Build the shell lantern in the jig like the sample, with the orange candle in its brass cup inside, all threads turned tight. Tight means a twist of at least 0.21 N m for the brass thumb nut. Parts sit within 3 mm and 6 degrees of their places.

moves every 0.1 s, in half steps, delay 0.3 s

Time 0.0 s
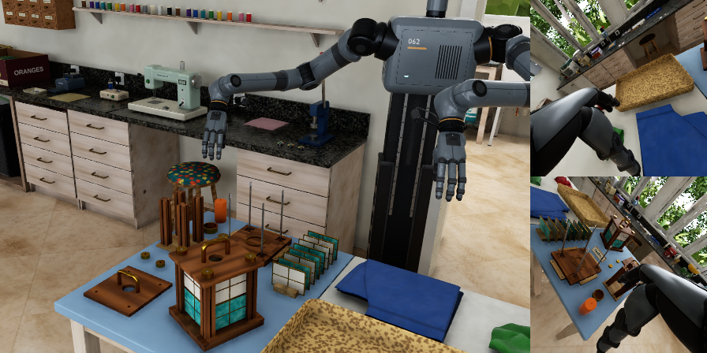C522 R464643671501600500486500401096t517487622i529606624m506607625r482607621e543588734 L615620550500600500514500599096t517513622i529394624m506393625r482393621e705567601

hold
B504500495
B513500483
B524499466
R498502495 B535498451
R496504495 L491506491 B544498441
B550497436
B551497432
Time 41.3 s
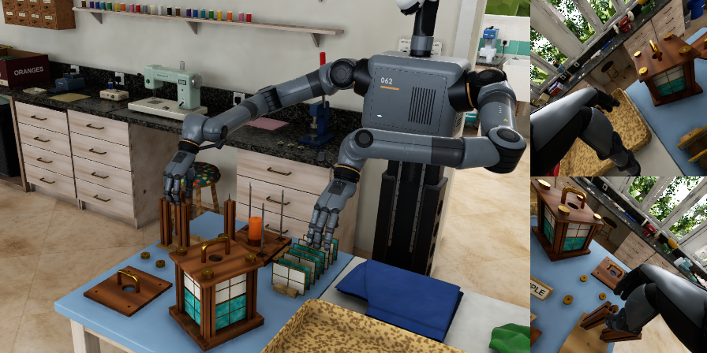C522 R443658600502600500451501413038t517519623i526574625m506574624r487541567e507603693 L542646531500600500553500585096t517513622i529394623m506393625r482393621e645593542

R502530504503500501500
R501532502t500503500i500497500m500497500
R502524499t500505500i500495500m500495500
R500514500
R500506500t500504500i500495500m500495500
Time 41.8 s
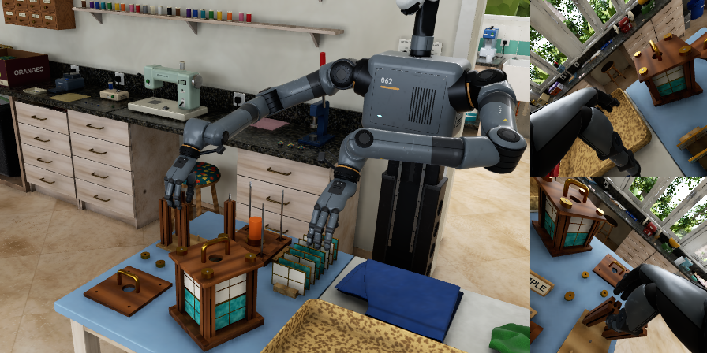C522 R443663601501600501451501413038t517519623i526574625m506574624r487541567e508604693 L542646531500600500553500585096t517513622i529394623m506393625r482393621e645593542

Rt500504500i500495500m500495500
Ri500495500m500495500
R500500500t500504500i500495500m500495500
Rt500503499i500498499m500499499
Rt501511497i500495498m500496498r500500498
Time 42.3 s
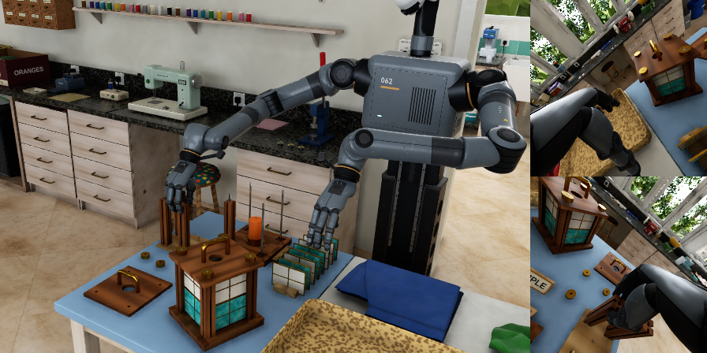C522 R443666601501600501451501413025t517525624i525566625m506566625r487541567e508606692 L542646531500600500553500585096t517513622i529394623m506393625r482393621e645593542

Rt502519494i499492497m500493496r500500497
Rt502521494i499490497m500491496
Rr500500497
Rm500491497r500500497
R500496500i499489497
R500484500r500500497
R503468501
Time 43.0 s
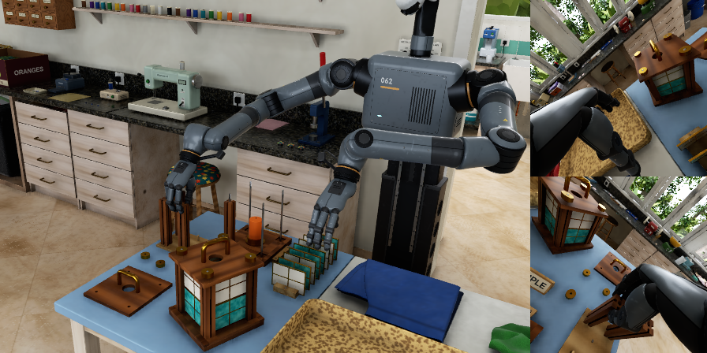C522 R443666601501600501451501413021t517528623i525565624m506565624r487541564e508606692 L542646531500600500553500585096t517513622i529394623m506393625r482393621e645593542

R506456504500496500500
R515448509500488500500r500501497
R536442525500468500500
R557436538500448500500
R568434544502440499500
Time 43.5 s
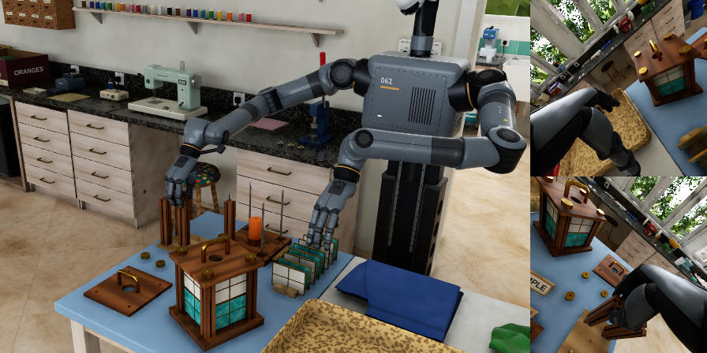C522 R444660601501600501452501412021t517528623i525565624m506565624r487541560e507603694 L542646531500600500553500585096t517513622i529394623m506393625r482393621e645593542

R571434545502438499500r500501499
R571432545502436499500
R571432545501436497500
R571434545501436497500
R571434545501436497500
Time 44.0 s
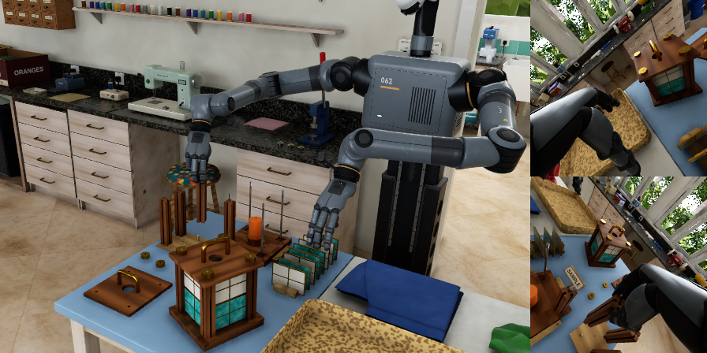C522 R458642611499600501495501400021t517528623i525565624m506565624r487542557e509591707 L542646531500600500553500585096t517513622i529394623m506393625r482393621e645593542

R571432545502436499500
R569432546502436499500
R570434547504436498500
R566440545503438497500
R550468532501454497500
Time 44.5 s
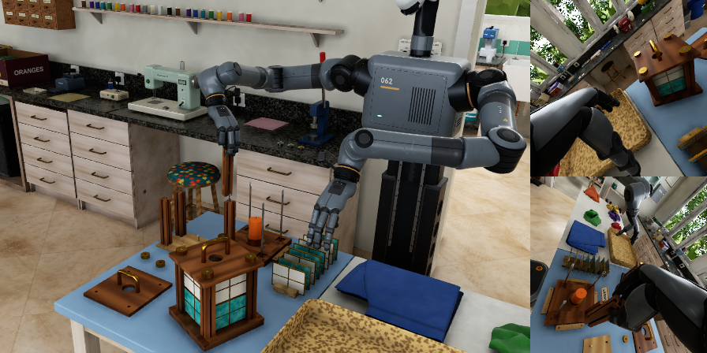C522 R478624623498600501553502415021t517528623i525565624m506565624r486543556e512588713 L542646531500600501553500585096t517513622i529394623m506393625r482393621e645593542

R531500519501472497500
R514516511502486499500
R504516505
R500508500
hold
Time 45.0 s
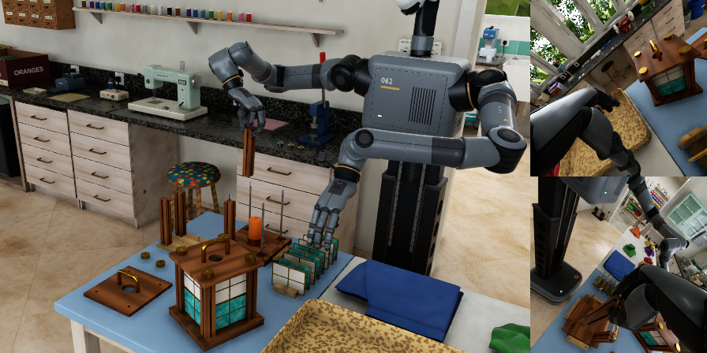C522 R493613632498600500586502448021t517528623i525565624m506565624r486543556e513588714 L542646531500600500553500585096t517513622i529394623m506393625r482393621e645593542

R502500499
hold
hold
hold
R500502500499500498500
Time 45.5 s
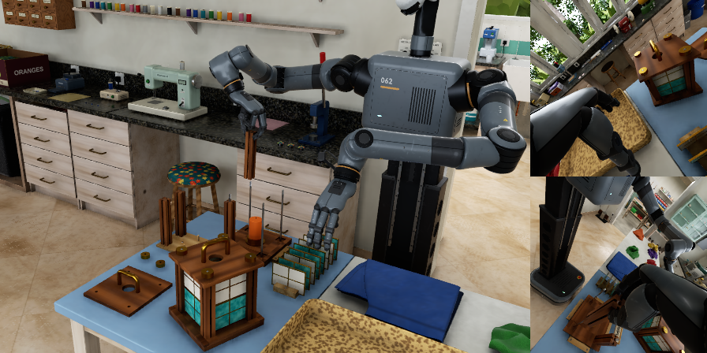C522 R493615633498600501587503450021t517528623i525565624m506565624r486543556e514589714 L542646531500600500553500585096t517513622i529394623m506393625r482393621e645593542

R500506500500498496500
R500510500500498496500
R500510500e501498502
R500510500499500498500e501496502
R500510500
R502510499
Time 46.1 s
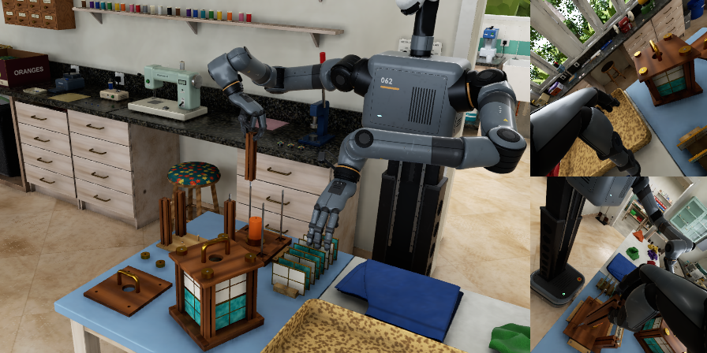C522 R493617633500600501587500451021t517528623i525565624m506565624r486543556e513589714 L542646531500600500553500585096t517513622i529394623m506393625r482393621e645593542

R502510499
R500508500
hold
hold
R501514502
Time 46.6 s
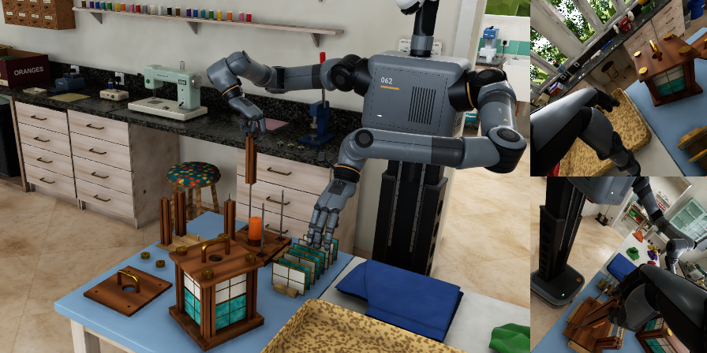C522 R493620633501600500587499451021t517528623i525565624m506565624r486543556e514589715 L542646531500600500553500585096t517513622i529394623m506393625r482393621e645593542

R501534502
R502556499
R500574500
R500582500
R500584500e507516501
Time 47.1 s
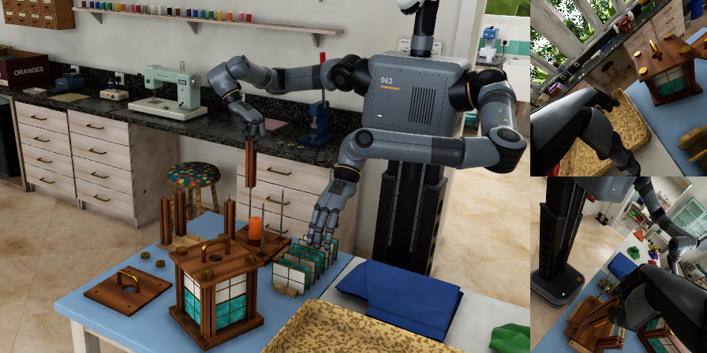C522 R493624633501600501587499451021t517528623i525565624m506565624r486543556e515590715 L542646531500600500553500585096t517513622i529394623m506393625r482393621e645593542

R502582499
R503580501
R500576500
R500568500
R502548499
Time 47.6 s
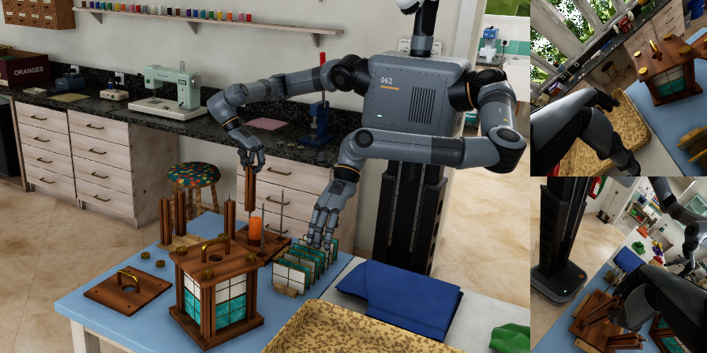C522 R493646633501600501587499451021t517528623i525565624m506565624r486543556e517596715 L542646531500600500553500585096t517513622i529394623m506393625r482393621e645593542

R502528499
R501516502
R501510502
R500506500
R500502500
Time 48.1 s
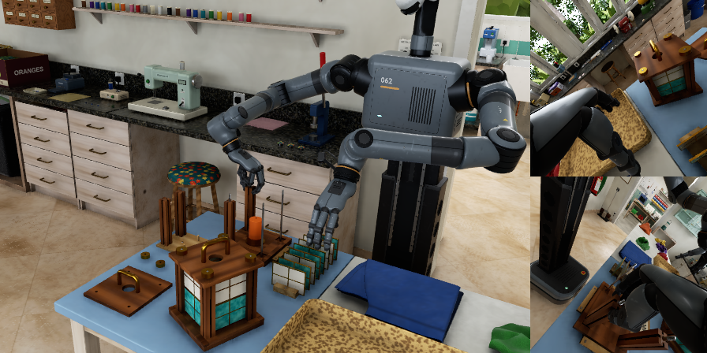C522 R494662633501600501587499451021t517528623i525565624m506565624r486543556e518601713 L542646531500600500553500585096t517513622i529394623m506393625r482393621e645593542

hold
hold
Rt502514496i499492498m500493497
R500498500t501505499i500497499m500498499
Rt500499500i500501500m500501500
Rt500499500i500501500
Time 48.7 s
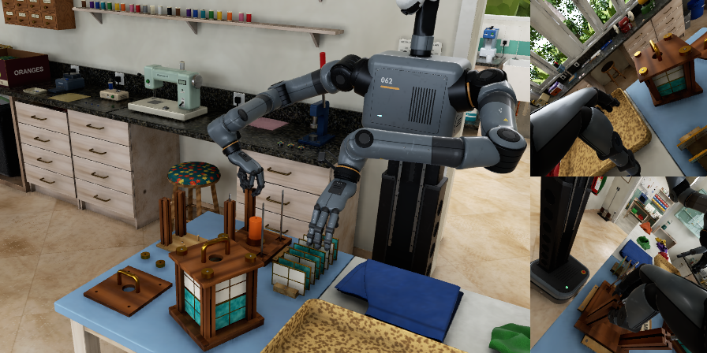C522 R494664633501600500587499451021t517528623i525565624m506565624r486543556e518602713 L542646531500600500553500585096t517513622i529394623m506393625r482393621e645593542

Rt500498500i500502500m500502500
Rt500498500i500502500m500502500
Rt500495500i501506500m500506500r500499502
R500496500t500494500i501506500m500507500r500499505
R500484500t500496500r500497506
R502466499r500498506
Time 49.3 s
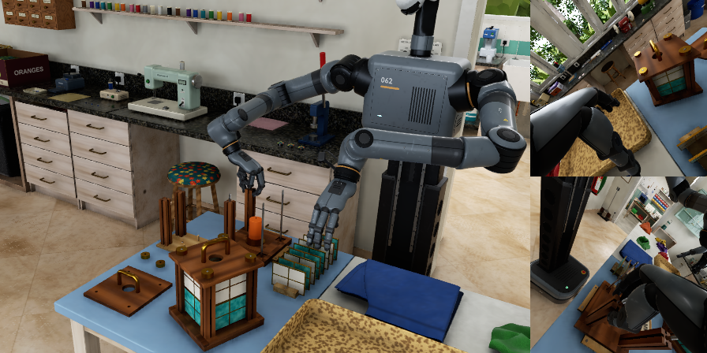C522 R494664633501600500587499451027t517525623i525568625m506568624r486543557e518602713 L542646531500600500553500585096t517513622i529394623m506393625r482393621e645593542

R502440499i500501500r500499505
R494426501500504500500r500500504
R470448496500524500500e497482508
R446478492500544500500e496490502
R430498490501554497500
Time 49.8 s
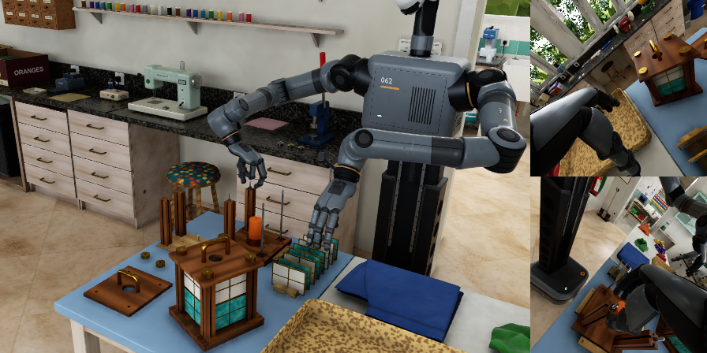C522 R493654633501600500587500451037t517520623i526573625m506574624r487540565e518599714 L542646531500600500553500585096t517513622i529394623m506393625r482393621e645593542

R423508489500560500500
R422510487500562500500
R423510489500562500500
R423510489501562502500
R423510489501564502500
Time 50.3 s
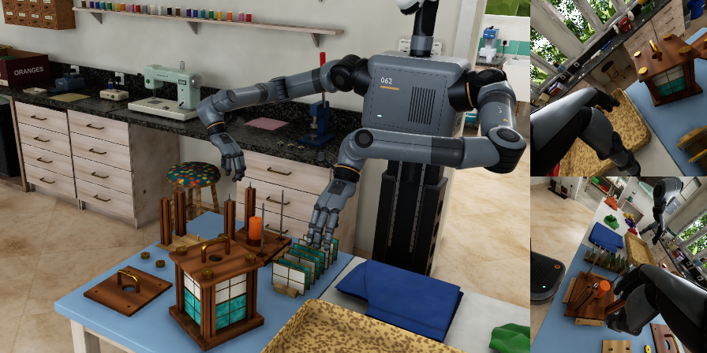C522 R476650631502600501556500417038t517520623i526574625m506574624r487540566e517598715 L542646531500600500553500585096t517513622i529394623m506393625r482393621e645593542

R421512490499564503500
R421512490499562503500
R423510489501562502500e487496486
R424510488501562502500
R434512490501554502500
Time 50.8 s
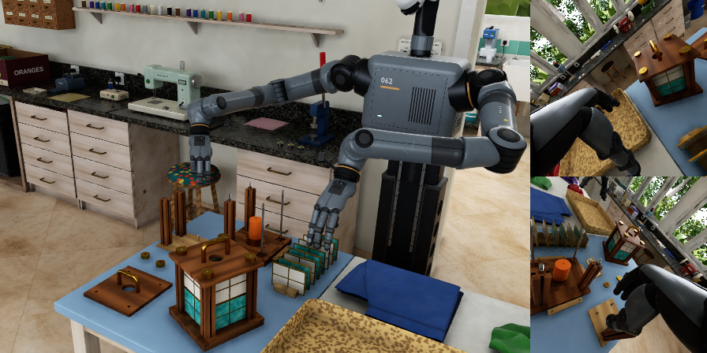C522 R455653628502600500499500400038t517520623i526574625m506574624r487540566e516600712 L542646531500600500553500585096t517513622i529394623m506393625r482393621e645593542

R448514493499542503500
R471516494499524503500
R490516498
R500510500501502502500
hold
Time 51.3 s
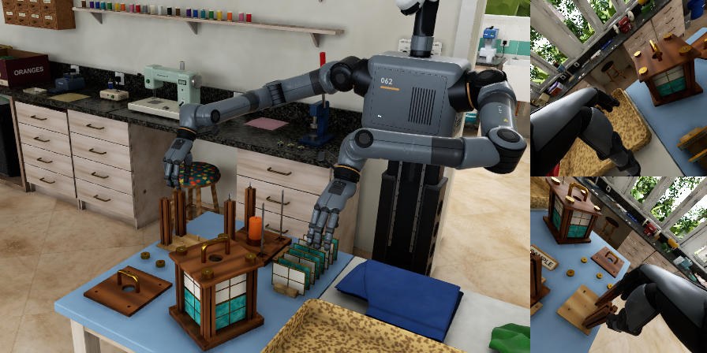C522 R437656626502600500452501412038t517520623i526574625m506574624r487540566e513600707 L542646531500600500553500585096t517513622i529394623m506393625r482393621e645593542

hold
hold
hold
R499508503
R499520503
R500528500
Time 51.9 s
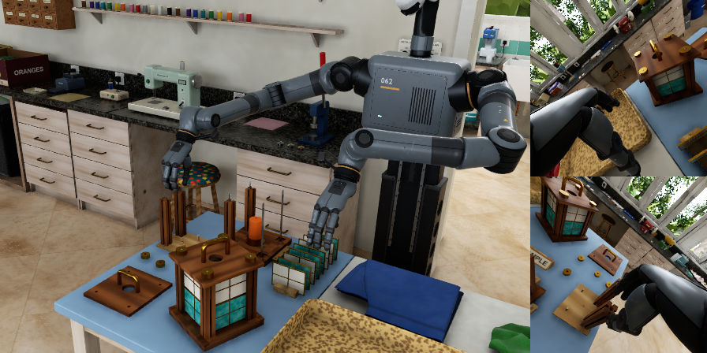C522 R437658625502600500451501413038t517520623i526574625m506574624r487540566e513601706 L542646531500600500553500585096t517513622i529394623m506393625r482393621e645593542

R502530499501500502500t500502500i500497500m500498500
R500524500t500504500i500495500m500495500
R500514500t500504500
R502506499t500504500i500495500m500495500
Rt500503500i500495500m500495500
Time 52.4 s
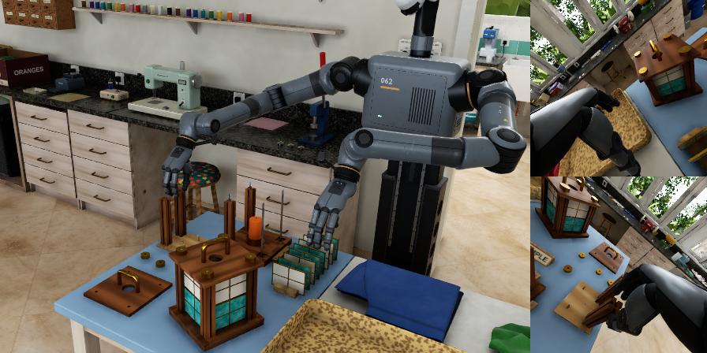C522 R437663626501600500451501413037t517520623i526573625m506574624r487540566e513604705 L542646531500600500553500585096t517513622i529394623m506393625r482393621e645593542

Rt500503500i500495500m500495500
R500500500t500503500i500495500m500495500
Rt500499500i500499500m500495500
Rt500503499i500498499m500499499
Rt501512497i500495498m500496498r500500498
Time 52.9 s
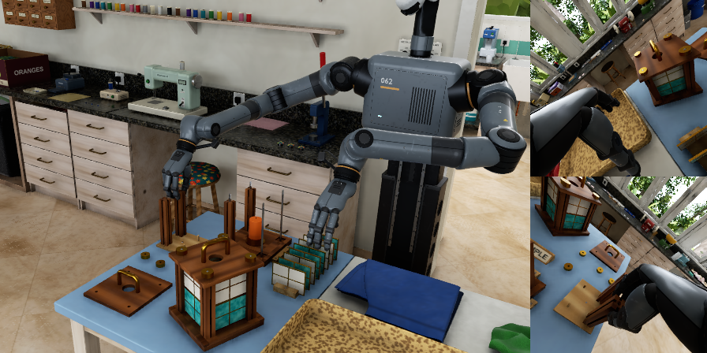C522 R437665625501600500451501413025t517525623i525566625m506566624r487540566e513604705 L542646531500600500553500585096t517513622i529394623m506393625r482393621e645593542

Rt502521495i499491498m500494497r500500497
Rt502521494i499490497m500492496
Ri499489497m500491496r500500497
R500498500i499488496m500490496r500500497
R500484500
R500468500r500500497
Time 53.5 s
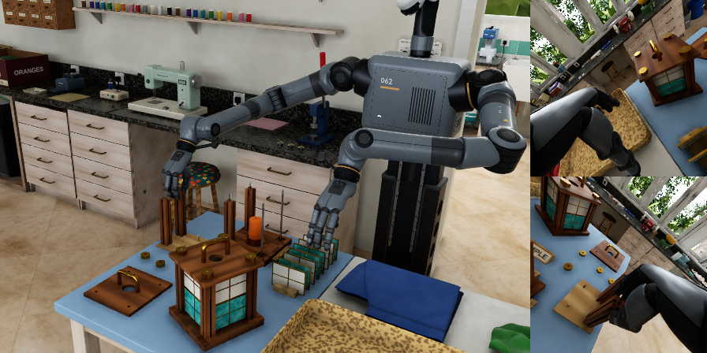C522 R437665625501600500451501413021t517527623i525564625m506564624r487540564e513604705 L542646531500600500553500585096t517513622i529394623m506393625r482393621e645593542

R501456502
R501442502
R500424500t502520494i499489497r500501498
R500410500
R500400500
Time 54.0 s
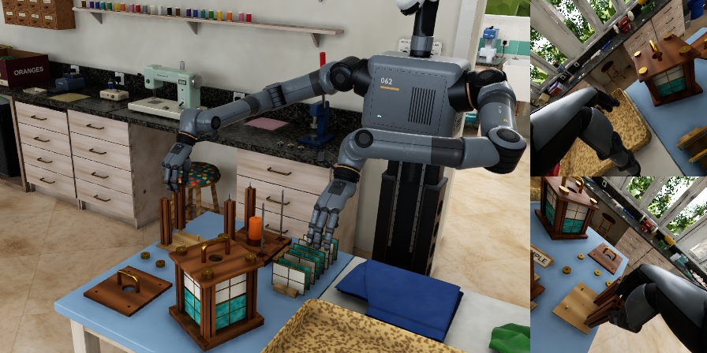C522 R437658626501600500451501413020t517527623i525564624m506564624r487540559e513602706 L542646531500600500553500585096t517513622i529394623m506393625r482393621e645593542

R502398499r500501499
R507396497501496497500
R516400493502490499500e489458500
R537412481500476500500r500501499e491466500
R561430470500460500500
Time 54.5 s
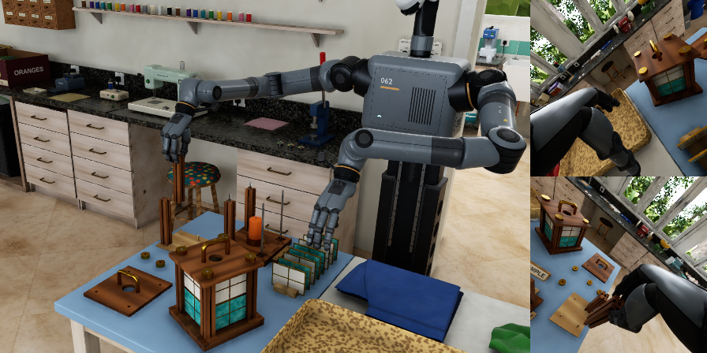C522 R437632626501600500451501413020t517527623i525564625m506564624r487541558e511593709 L542646531500600500553500585096t517513622i529394623m506393625r482393621e645593542

R579456462502448499500
R588478456502442499500
R593494453500438500500
R595500452500436500500
R596502454501436497500
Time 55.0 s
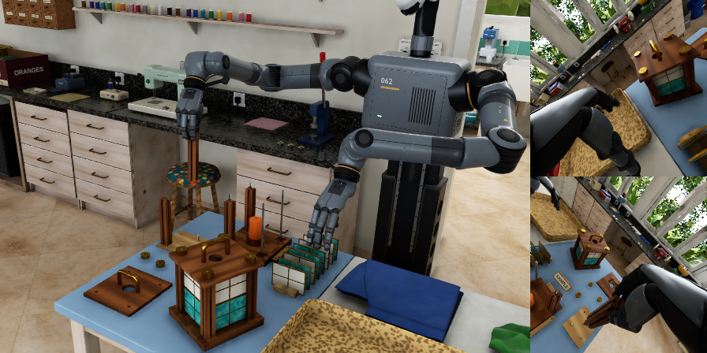C522 R452613618500600502483502401020t517527623i525564625m506564624r486543556e509586708 L542646531500600500553500585096t517513622i529394623m506393625r482393621e645593542

R596500454501436497500e483496468
R595500452500438500500
R595500452500438500500
R596502454499436498500
R592502456499438498500
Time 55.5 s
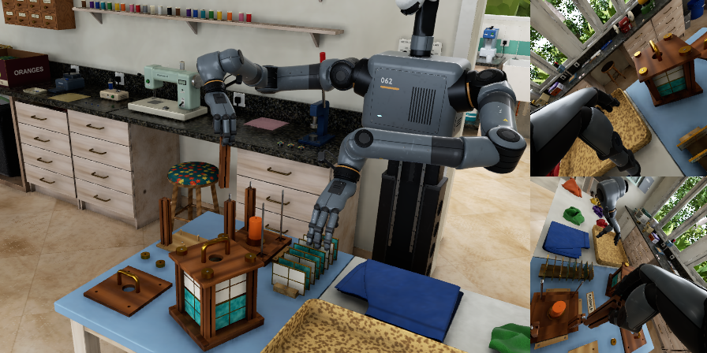C522 R477612605499600502542502409020t517527623i525564625m506564624r486543556e505586702 L542646531500600500553500585096t517513622i529394623m506393625r482393621e645593542

R579504462500448500500
R561506470500462500500
R535508484500478500500
R511510495
R501508502
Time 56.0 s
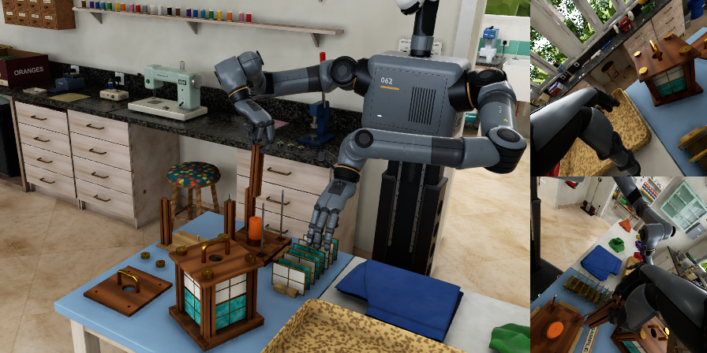C522 R501613593498600501583503445020t517527623i525564625m506564624r486543556e500589687 L542646531500600500553500585096t517513622i529394623m506393625r482393621e645593542

R499504503
R500500500
hold
hold
hold
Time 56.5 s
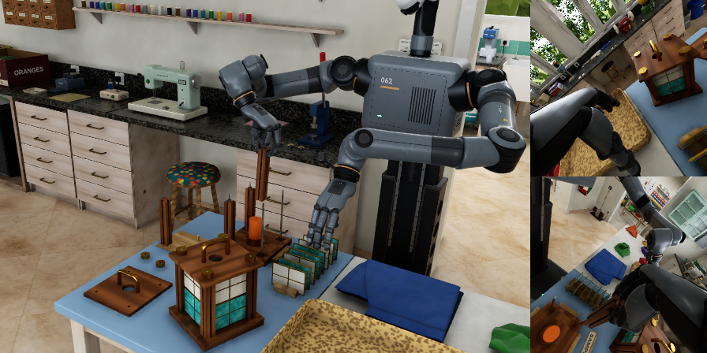C522 R504615592498600501587503450020t517527623i525564625m506564624r486543556e500591683 L542646531500600500553500585096t517513622i529394623m506393625r482393621e645593542

hold
R500500500
R501504497501500497500
R505506496502498495500
R506508495504498494500
R505510496
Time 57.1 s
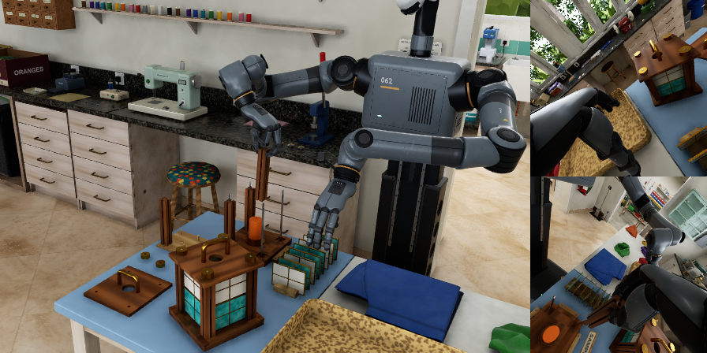C522 R504615592498600501586502450020t517527623i525564625m506564624r486543556e500591683 L542646531500600500553500585096t517513622i529394623m506393625r482393621e645593542

R501510497501500497500
R500510500
R501510502
R501510502
R500506500
